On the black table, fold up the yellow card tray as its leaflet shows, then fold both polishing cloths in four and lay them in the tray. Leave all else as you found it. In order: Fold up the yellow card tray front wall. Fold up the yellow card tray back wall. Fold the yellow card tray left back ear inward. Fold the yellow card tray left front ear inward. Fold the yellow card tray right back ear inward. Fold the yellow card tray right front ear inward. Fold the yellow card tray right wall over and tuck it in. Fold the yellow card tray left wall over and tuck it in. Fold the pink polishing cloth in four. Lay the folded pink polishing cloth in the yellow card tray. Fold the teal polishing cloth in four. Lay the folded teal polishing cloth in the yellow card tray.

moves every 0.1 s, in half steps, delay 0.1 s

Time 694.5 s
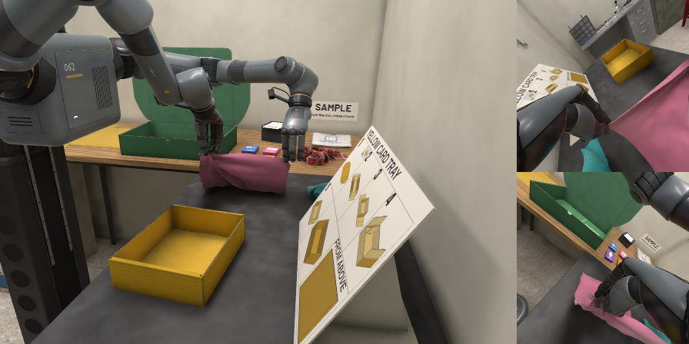C521 R464581489499600501519500598000t516537624i524550624m506552625r487547621e438482395 L524583478500600501519500598000t514459624i524448626m506450624r487453621e462533555

R495522474 L494520476e504502489
R496520477 L496520477
R495518479 L497516480
R494518481 L496516482
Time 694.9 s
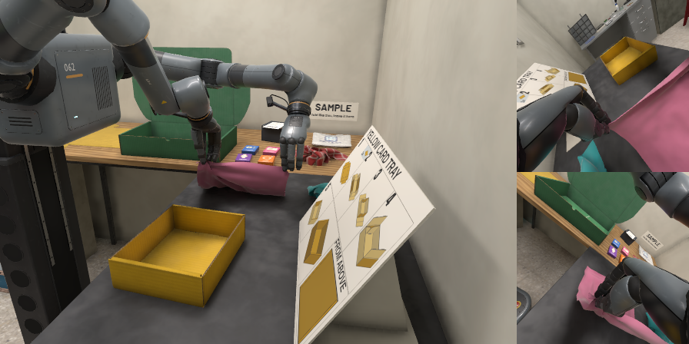C521 R463585484500600500519500598000t516537624i524550624m506552625r487547621e437486390 L523587473500600500519500598000t514459624i524448626m506450624r487453621e463534553

R494516481 L496516482
R496514483 L497514484
R497508490 L499508491
hold
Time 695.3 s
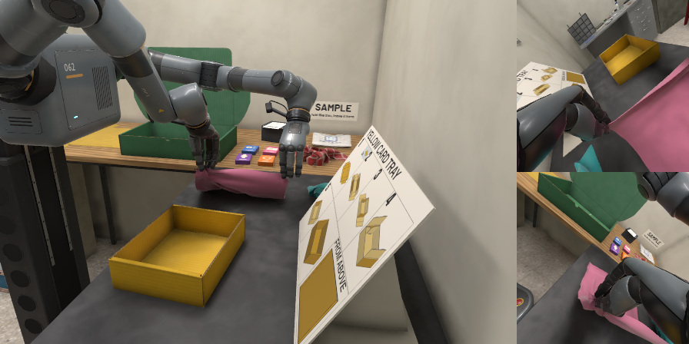C521 R462588481500600500519500598000t516537624i524550624m506552625r487547621e437489387 L522590470500600500519500598000t514459624i524448626m506450624r487453621e463535551

hold
hold
hold
hold
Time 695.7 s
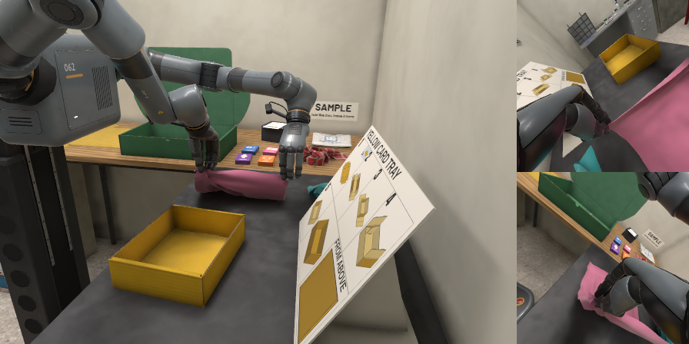C521 R462588481500600500519500598000t516537624i524550624m506552625r487547621e437489387 L522590470500600500519500598000t514459624i524448626m506450624r487453621e463535551

R500500500 L501498498500498500500
hold
L500498500
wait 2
R499498504 L500494506
